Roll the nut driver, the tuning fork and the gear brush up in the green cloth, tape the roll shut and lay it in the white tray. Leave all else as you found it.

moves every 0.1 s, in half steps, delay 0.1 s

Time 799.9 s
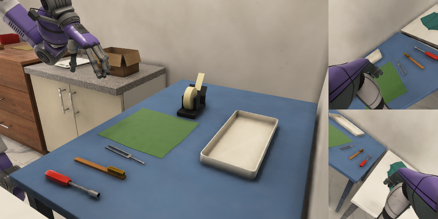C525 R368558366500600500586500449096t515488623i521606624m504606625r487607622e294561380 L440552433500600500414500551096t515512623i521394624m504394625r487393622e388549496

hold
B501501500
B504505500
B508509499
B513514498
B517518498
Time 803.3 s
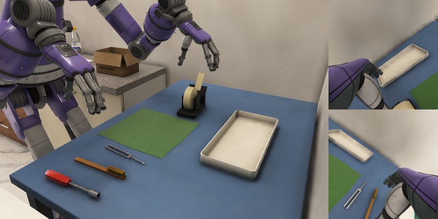C525 R450558388500600500584500446096t515488623i521606624m504606625r487607622e376561405 L525552452500600500416500554096t515512623i521394624m504395625r487394622e475549517

Li495500500m502551457r502562458
Lm502528460r502542447
Lm501508478r502515460
Lm501503492r501502486
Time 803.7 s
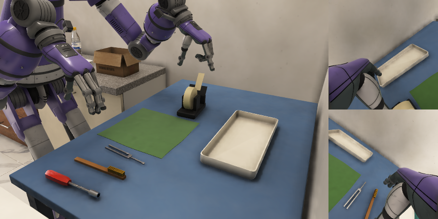C525 R450558388500600500584500446096t515488623i521606624m504606625r487607622e376561405 L525552452500600500416500554072t515512623i515395624m506455585r489459584e475549518

Lm500501495r500500494
Lm500500496r500500497
hold
Ri499500500m500491500r500498500
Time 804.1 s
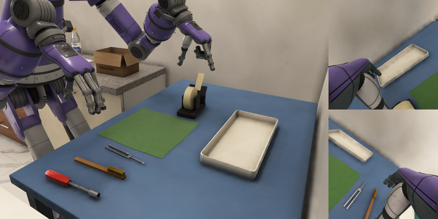C525 R450558388500600500584500446096t515488623i521606624m504606625r487607622e376561405 L525552452500600500416500554072t515512623i515395624m506457575r490460567e475549518

Ri497500500m500470494r500475500
Ri495500500m501447474r501445484
Ri495500500m502449453r502441459
Rm502470457r503461446
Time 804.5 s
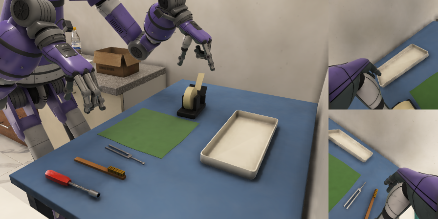C525 R450558388500600500584500446087t515488623i518605624m504574618r488579621e376561405 L525552452500600500416500554072t515512623i515395624m506456575r490460566e475549518

Rr502488464
Rr501498484
Rm500499498r500500495
hold
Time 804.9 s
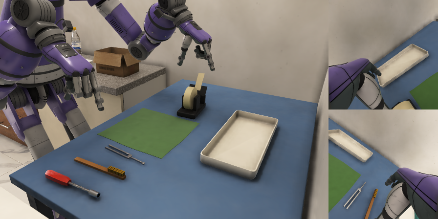C525 R450558388500600500584500446072t515488623i515605624m506544575r490540569e376561405 L525552452500600500416500554072t515512623i515395624m506456575r490460566e475549518

hold
R504506501500488500500t500501500i500496501 L490504507500512500500t500499500i500505501
R511514503500474500500t500506502i500488502 L478510517500524500500t500494502i500512502
R516522505500460500500t500512501i500483497 L467516527500536500500t500488501i500517501
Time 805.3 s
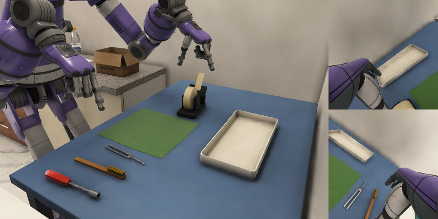C525 R451559388500600500587500451070t515489623i515603624m506543575r490540566e375561404 L523553453500600500419500559069t515511623i515398624m506456575r490460566e474549521

R521526508500448500500t500514501i500486495 L458518534500546500500t500485501i500514501
R523528507500442500500t500511498i500489488 L453520538500552500500i500512500
R525528507501442497500t500509493i501489485 L453522538500554500500t500490500i500512500
R525530507501442497500t500511486i501489488 L451524539501556502500t500488500i500511500
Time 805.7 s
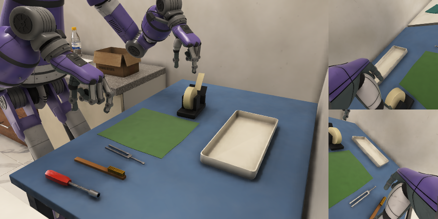C525 R455564390499600500598501482047t515503624i515585619m506543575r490540566e372559400 L515556459501600500440500580047t515497625i515414626m506456575r490460566e470549532

R525530507500442500500t500511484i501490494 L451522539501554502500t500488500i500505500
R525530507500440500500t501511488i500498499e517486467 L451524539499556503500t500490500i500504500e473486553
R525530507502440499500t500507496i500499500e524486471 L451524539499556503500t500499499i500506499m500500499e475486546
R523532507502442499500i501495499m500500499r500500499e529486474 L451524539500554500500t501489498i502517497m500500497r500499498e480484542
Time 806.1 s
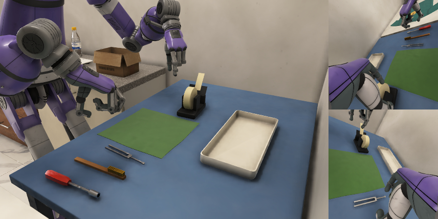C525 R461571391500600500595500532026t516518607i517573608m506543575r490540566e375555391 L503562469500600500483500599028t515483625i515425626m506456575r490460566e462545548

R523530507500442500500t500500499i500498500r500500499e536484474 L451522539500554500500t500498500i499500500m500500499r500499500e483482539
R523530507499442498500t501503499i500498500r499500500e541484476 L453522538501554502500t500492499i500504499r500500499e488482533
R523526505499448498500t500502498i500498499r500500501e543484482 L460520534501548502500t499502501i499491501m500500502r500501501
R518520505500460500500t501509498i502491497m500500498r500500498 L466516526500538500500
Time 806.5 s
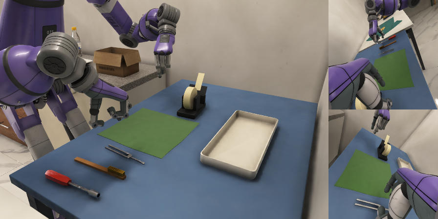C525 R465577393500600500576500565022t516520607i517570607m506543574r490540566e381552386 L494566476500600499518501598020t516479624i515431625m506456573r490459565e460542554

R511514503500470500500t501502500i500501501m500500501r501500500 L476510518502526499500r500500501
R505508503500484500500m500500501 L488506510502512499500
Rt500497501i499505502r500500501 L497502503501504502500t500501500
hold
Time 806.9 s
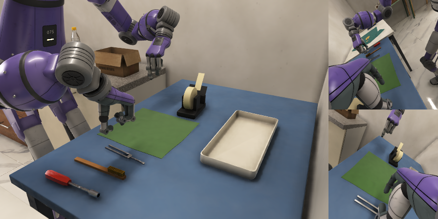C525 R468580393500600500559500581017t517524606i517570608m506543574r491540566e388550384 L489569480500600500538500593024t515480625i515426625m506456574r490460566e459540557

L500500500500500500500
L500500500
hold
R500502500 L500502500
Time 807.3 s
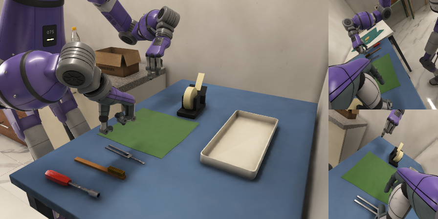C525 R468580394500600500559500581019t517523607i517570608m506543574r490540566e387550384 L489569480500600500538500592025t515481624i515426625m506456574r490460566e459540557

R498516501e496508487 L498514501501500502500e511490515
R496536501501500502500e491520473 L498532501e524486530
R496546501e492530469 L498546501e527492533
R502546499e493532471 L500546500500500500500e526498528
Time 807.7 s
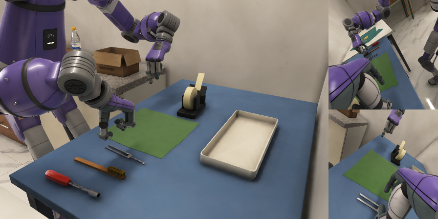C525 R468587394499600500559501581019t517523607i517570608m506543574r490540566e386554380 L489575481499600500538500592025t515481624i515426625m506456574r490460566e462538562

R502542499e495532472 L500544500e524500522
R503526497499500498500e498528473 L504528499e523498520
Re498514475 L504512499497500499500e520486517
R502500499499500498500 Le512484511
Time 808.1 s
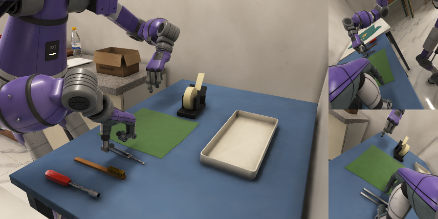C525 R468593394499600500559500581019t517523607i517570608m506543574r490540566e385560375 L489582480499600500538500592025t515481624i515426625m506456574r490460566e468537566

L500500500499500498500
R500502500
hold
L500500500
R500504500
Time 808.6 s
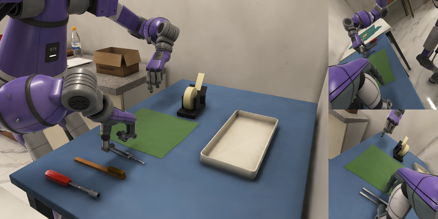C525 R468593393500600500559500581019t517523607i517570608m506543574r490540566e385559374 L489582480500600500538500592025t515481624i515426625m506456574r490460566e468536567

R502508499
R502512499
R502512499
R502512499500498500500
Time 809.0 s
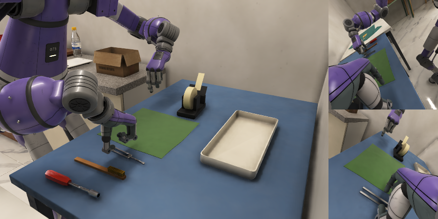C525 R469594393500600500559500581019t517523607i517570608m506543574r490540566e385560375 L489581480500600500538500592025t515481624i515426625m506456574r490460566e468536567

R502512499
R500512500
R500512500
R500510500
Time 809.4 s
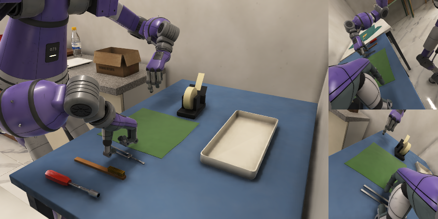C525 R469597393500600500559500581019t517523607i517570608m506543574r490540566e385560375 L489581480500600500538500592025t515481624i515426625m506456574r490460566e468536567

R500506500
R500506500
hold
R500504500
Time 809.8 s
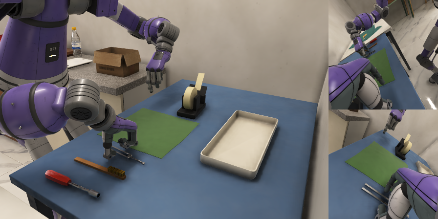C525 R469599393500600500559500581019t517523607i517570608m506543574r490540566e385561376 L489581480500600500538500592025t515481624i515426625m506456574r490460566e468536567

R500504500
R500506500
R500506500
R500506500
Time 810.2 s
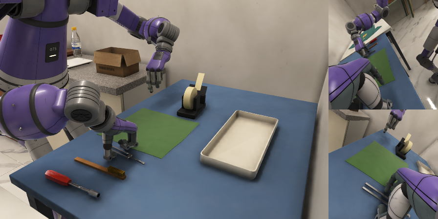C525 R469600393500600500559500581019t517523607i517570608m506543574r490540566e385561376 L489581480500600500538500592025t515481624i515426625m506456574r490460566e468536567

hold
R500504500
R500506500
R500500500
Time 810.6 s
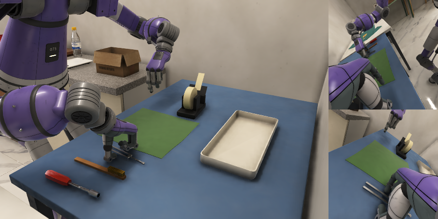C525 R469600393500600500559500581019t517523607i517570608m506543574r490540566e385561376 L489581480500600500538500592025t515481624i515426625m506456574r490460566e468536567

hold
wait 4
Rt500501500i500499500
R497500499t500505500i500495500
hold
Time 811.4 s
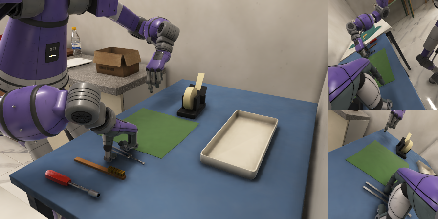C525 R469600393500600500559500581019t517523606i517570608m506543574r490540566e385561376 L489581480500600500538500592025t515481624i515426625m506456574r490460566e468536567

R500502500i501495500
Rt501502500i501495500
Ri501495500
Rt500502500i500495500
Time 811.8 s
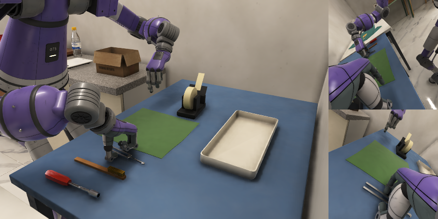C525 R469601393500600500559500581010t517528607i518563608m506543574r490540566e385561376 L489582480500600500538500592025t515481624i515426625m506456574r490460566e468536567

Rt500503500i500495500
Rt500504500i500495500
Rt500501500i500499500
Rt500502498i500498498m500500499r500500499
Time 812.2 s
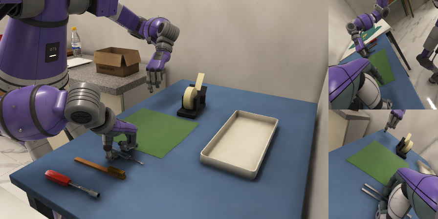C525 R469600393500600500559500581006t517530607i518559608m506543574r490540566e385561376 L489582480500600500538500592025t515481624i515426625m506456574r490460566e468536567

Rt501504497i501496497m500500497r500500497
hold
Ri501494498m500500497r500500497
Rt500503498i501494498m500500497r500500497
Rm500500497
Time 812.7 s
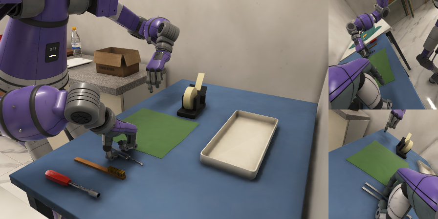C525 R469601393500600500559500581006t518532606i518560608m506543571r490540563e385561376 L489581480500600500538500592025t515481624i515426625m506456574r490460566e468536567

Rt499503498m500500497r500500497
hold
Rm500500497r500501497
hold
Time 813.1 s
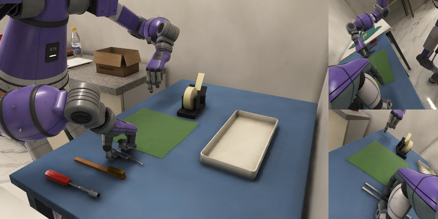C525 R469600393500600500559500581005t518532607i518560608m506543567r490540559e385561376 L489582480500600500538500592025t515481624i515426625m506456574r490460566e468536567

Rm500500497r500501498
R500498500
R500492500
R500482500m500501499r500501499
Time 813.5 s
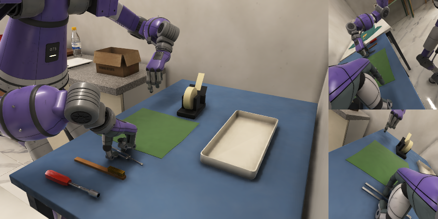C525 R469600393500600500559500581005t518532607i518560608m506543564r490541557e385561376 L489582480500600500538500592025t515481624i515426625m506456574r490460566e468536567

R500474500
R500470500
R502468499
R500478500
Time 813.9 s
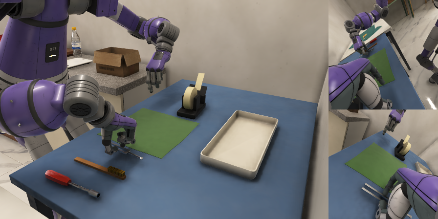C525 R469596393500600500559500581006t518532607i518560608m506544563r490542556e385560375 L489581480500600500538500592025t515481624i515426625m506456574r490460566e468536567

R500490500
hold
hold
R505482509500512500500
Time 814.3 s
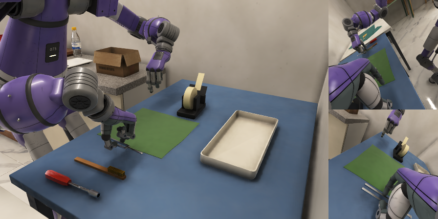C525 R469593393500600500559500581006t518532607i518560608m506544563r490542556e386559374 L489582480500600500538500592025t515481624i515426625m506456574r490460566e468536567

R509464520500526500500
R513460534502538499500
R517468541502548499500
R518480543500556500500
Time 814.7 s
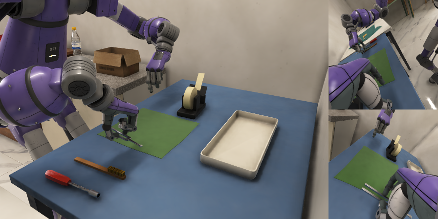C525 R471586398500600500575500566006t518532607i518560608m506544563r490542556e385561376 L489582480500600500538500592025t515481624i515426625m506456574r490460566e468536567

R518490545500558500500
R518496545500558500500
R518498545500558500500e519536561
R518500543500558500500
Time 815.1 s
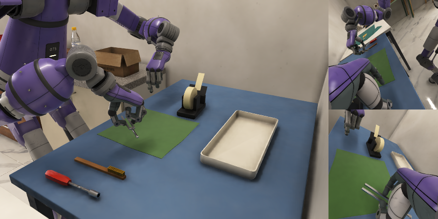C525 R475584407500600500594500534006t518532607i518560608m506544563r490542556e387566383 L489582480500600500538500592025t515481624i515426625m506456574r490460566e468536567

R518500543500558500500
R520500542500558500500
R520500544500558500500e538516561
R519504546498558501500e548502537
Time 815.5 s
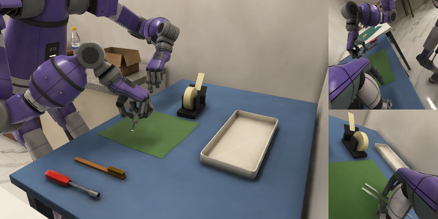C525 R479584417500600501599500486006t518532607i518560608m506544563r490542556e395574401 L489581480500600500538500592025t515481624i515426625m506456574r490460566e468536567

R521512546498556501500e548498533
R522536548500546500500e532504547
R519554546500532500500e512508551
R512554532500516500500
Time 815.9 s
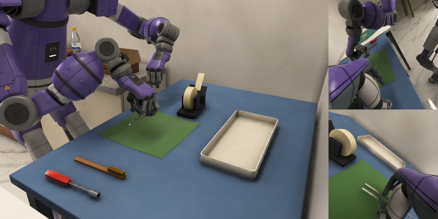C525 R483588426500600501588500453006t518532607i518560608m506544563r490542556e401574407 L489581480500600500538500592025t515481624i515426625m506456574r490460566e468536567

R507546515
R501536504
R500528500t500502499i501495497r500501500
R500516500t500501500i500498499r500501500
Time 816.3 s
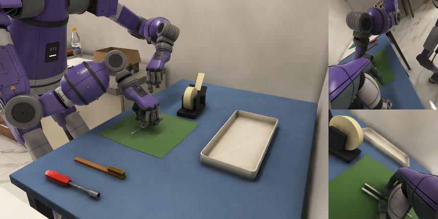C525 R485598431500600501585500447006t518532607i518560608m506544563r490542556e400575412 L489582480500600500538500592025t515481624i515426625m506456574r490460566e468536567

Rt500499500i500501500r500499500
Rt500498500i500502500r500499500
Rt500497500i500503500
Rt500497500i500503500
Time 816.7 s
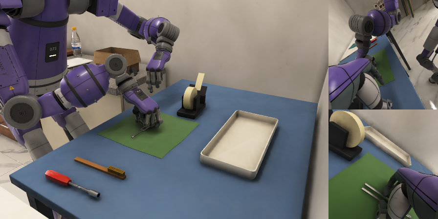C525 R485600431500600501585500447007t518531607i518561608m506544563r490542556e399575412 L489582480500600500538500592025t515481624i515426625m506456574r490460566e468536567

Rt499497500i499505500m500499504r500499504
Rm500499507r500499505
Rm500499507r500499507
Rm500500506r500499506
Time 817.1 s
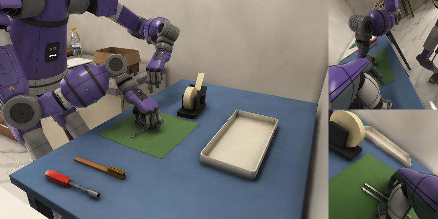C525 R485600431500600501585500447013t517527607i517566608m506543567r490541559e399575412 L489582480500600500538500592025t515481624i515426625m506456574r490460566e468536567

Rm500500504
Rr500500503
Rm500500502
Rr500500501
hold
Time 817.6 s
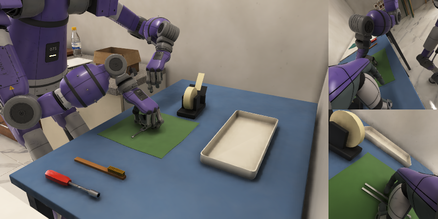C525 R485600431500600501585500447014t517527607i517567608m506543574r490540566e399575412 L489582480500600500538500592025t515481624i515426625m506456574r490460566e468536567

hold
R500496500
R500478500
R499456496500498500500t500499500i500501500
R491436480500484500500
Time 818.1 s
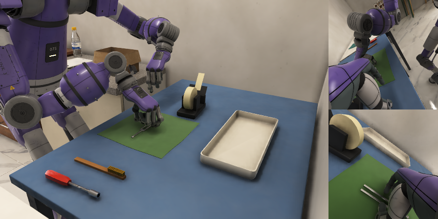C525 R485596431500600501585500447014t517527607i517567608m506543574r490540566e400575412 L489582480500600500538500592025t515481624i515426625m506456574r490460566e468536567

R482430464500466500500e502486441
R475448447500452500500i500501499
R470472440498446501500
R470490438500442500500
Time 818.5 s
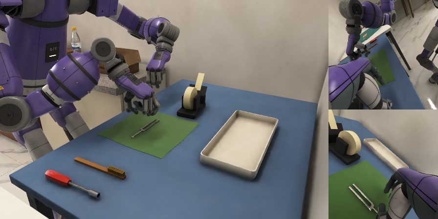C525 R480584420500600500597500477015t517526607i517569607m506543574r490540566e396571397 L489582480500600500538500592025t515481624i515426625m506456574r490460566e468536567

R472498438500442500500
R472500438500442500500
R470502438503442501500
R470502438503442501500
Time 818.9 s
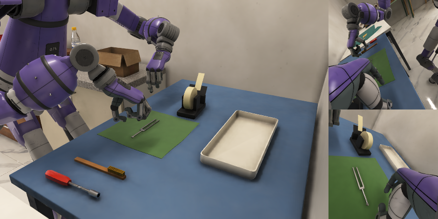C525 R473584407500600500598500521015t517526607i517569607m506543574r490540566e385563379 L489582480500600500538500592025t515481624i515426625m506456574r490460566e468536567

R470500438502442499500
R470498438500442500500
R470500440500442500500
R470502440503442501500
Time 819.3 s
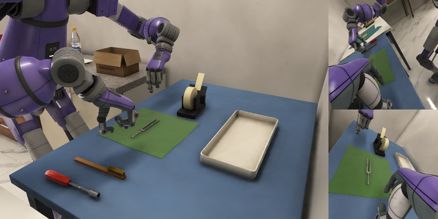C525 R468584395500600499583500555015t517526607i517569607m506543574r490540566e379555369 L489582480500600500538500592025t515481624i515426625m506456574r490460566e468536567

R470504438503442501500
R469518434500446500500
R470532438500454500500
R477538455500472500500
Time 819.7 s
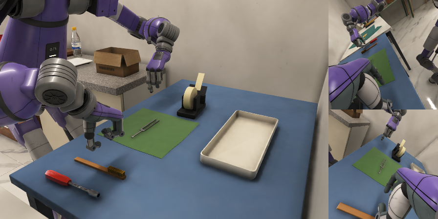C525 R460587380500600501552499586015t517526607i517569607m506543574r490540566e378547363 L489582480500600500538500592025t515481624i515426625m506456574r490460566e468536567

R485536473
R493522490
R497508497
hold
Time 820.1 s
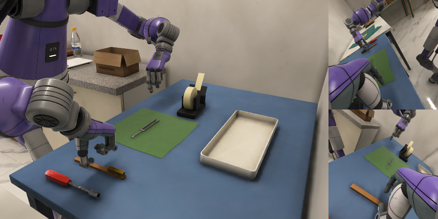C525 R458592376500600501548499588015t517526607i517569607m506543574r490540566e378547363 L489581480500600500538500592025t515481624i515426625m506456574r490460566e468536567

hold
R504512501498498501500
R508526499498496501500
R508530499500496500500
R504524501
